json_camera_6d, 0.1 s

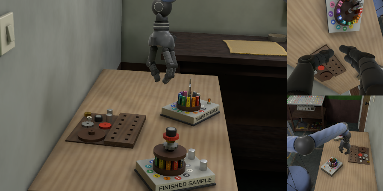R 64 -71 1827, -2 98 18, 70 14 -70, 22, tips 0 -15 177, 15 20 178, -15 38 178. Base. Camera 718, 4 -94 -33
{"arm": {"position": [0.064, -0.071, 1.827], "rotation": [0.710, -0.115, 0.694, 0.704, 0.138, -0.697], "gripper": 0.022, "thumb": [0.000, -0.015, 0.177], "index": [0.015, 0.020, 0.178], "middle": [-0.015, 0.038, 0.178]}, "base": [0.000, 0.000, 0.000]}

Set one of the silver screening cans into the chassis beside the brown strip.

{"arm": {"position": [0.003, -0.054, 1.831], "rotation": [0.575, -0.189, 0.796, 0.818, 0.153, -0.554], "gripper": 0.022, "thumb": [0.000, -0.015, 0.177], "index": [0.015, 0.020, 0.178], "middle": [-0.015, 0.039, 0.178]}, "base": [0.000, 0.000, 0.000]}
